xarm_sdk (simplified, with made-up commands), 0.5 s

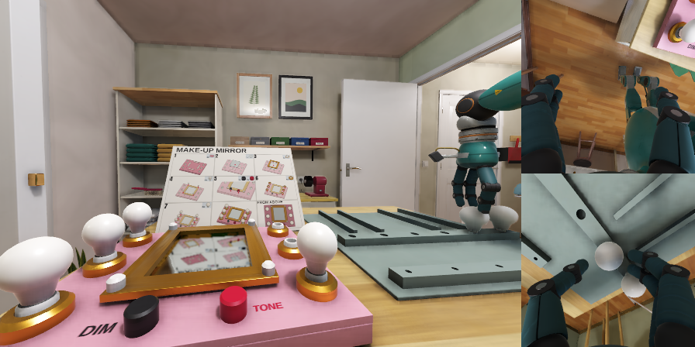R 404 -663 93, 0 -1 -100, 65 -76 1, 55, tips 0 -37 145, 12 35 146, -12 35 147. L 320 301 218, 0 0 -100, 0 -100 0, 126, tips 0 75 145, 12 -74 147, -12 -74 147. Base. Head -20 2. Camera 186 -31 178, 94 -34 -3, -34 -94 0
right.set_servo_cartesian([404.3, -662.7, 93.4, 179.6, 0.1, 40.5])
right.set_gripper_position(368)
right.move_thumb(0.0, -36.6, 145.3)
right.move_index(11.5, 35.0, 146.4)
right.move_middle(-11.5, 35.2, 146.8)
left.set_servo_cartesian([320.1, 301.0, 217.9, 180.0, 0.0, 0.0])
left.set_gripper_position(850)
left.move_thumb(0.0, 75.1, 145.4)
left.move_index(11.5, -74.1, 146.5)
left.move_middle(-11.5, -74.1, 146.5)
base.move(0.0, 0.0, 0.0)
head.move(-19.9, 1.6)

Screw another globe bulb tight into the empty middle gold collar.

right.set_servo_cartesian([404.5, -662.9, 70.0, 179.6, 0.1, 40.5])
right.set_gripper_position(215)
right.move_thumb(0.0, -24.3, 145.3)
right.move_index(11.5, 23.0, 146.4)
right.move_middle(-11.5, 23.2, 146.8)
left.set_servo_cartesian([320.2, 300.9, 217.9, 180.0, 0.0, 0.0])
base.move(-0.1, -0.1, 0.0)
